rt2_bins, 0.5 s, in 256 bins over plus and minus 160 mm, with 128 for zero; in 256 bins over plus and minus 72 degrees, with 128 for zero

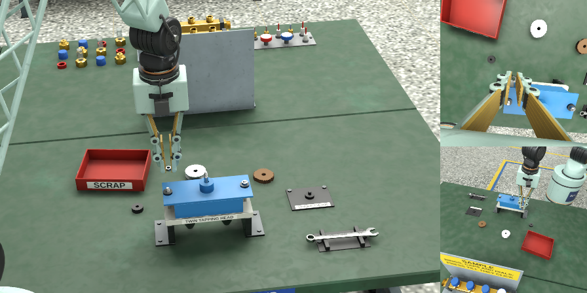R 209 -605 161, 1 -1 -100, -63 -78 1, 12. Base. Camera -879 233 1137, 60 -56 -57, -69 -72 -3

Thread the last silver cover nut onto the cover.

0 86 164 140 129 128 160 255 128 128 128
